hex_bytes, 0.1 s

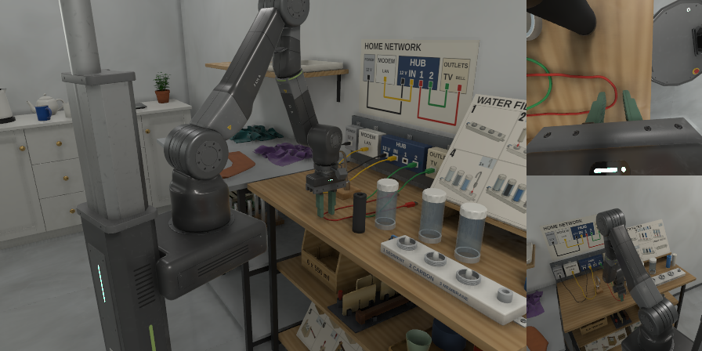R 170 520 1156, 1 100 -2, -89 0 -45, 28. Base. Camera 1344, -1 33 94, 100 3 0

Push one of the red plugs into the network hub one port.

8018007B07F58097D5BF7800800800
